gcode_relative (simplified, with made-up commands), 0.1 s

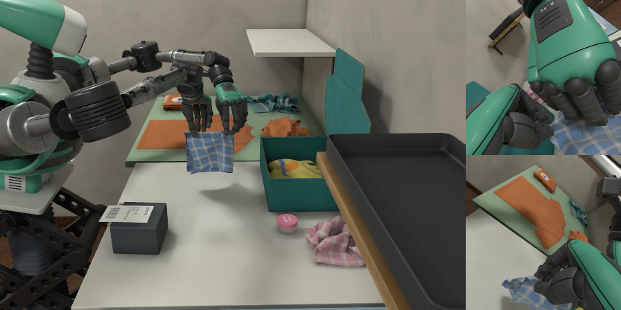R 455 48 995, 6 4 -100, 7 100 4, 0, tips 13 37 125, 21 52 126, 4 52 127, -13 49 123, -28 49 109. L 553 53 993, 6 -21 -98, -30 93 -22, 0, tips 16 -38 125, 22 -51 126, 1 -51 126, -13 -47 122, -27 -49 109. Base. Camera 518 -1116 1418, 4 92 -40, 100 -4 0

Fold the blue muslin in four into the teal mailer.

T1 G91 G1 X-0.2 Y-0.1 Z-0.6
T2 G91 G1 X-0.1 Y-0.3 Z-0.4
